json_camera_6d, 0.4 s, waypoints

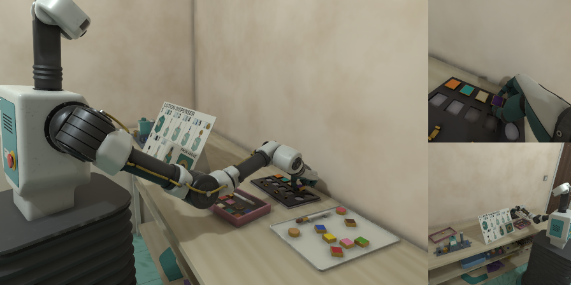R 316 161 1167, -2 76 65, 89 -29 36, 12, tips 15 30 124, 15 69 125, 7 44 65, -10 42 57, -22 41 52. Base. Camera 534, 1 -95 -30
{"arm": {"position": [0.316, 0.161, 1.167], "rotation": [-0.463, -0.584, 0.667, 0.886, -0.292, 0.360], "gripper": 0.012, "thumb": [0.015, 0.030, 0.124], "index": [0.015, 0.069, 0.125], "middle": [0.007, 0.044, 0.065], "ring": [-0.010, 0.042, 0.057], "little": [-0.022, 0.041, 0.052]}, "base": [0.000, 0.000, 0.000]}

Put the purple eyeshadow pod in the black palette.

{"arm": {"position": [0.316, 0.163, 1.168], "rotation": [-0.420, -0.654, 0.630, 0.900, -0.212, 0.380], "gripper": 0.000, "thumb": [0.015, 0.035, 0.123], "index": [0.016, 0.066, 0.124], "middle": [0.007, 0.044, 0.065], "ring": [-0.011, 0.043, 0.056], "little": [-0.021, 0.041, 0.052]}, "base": [0.000, 0.000, 0.000]}
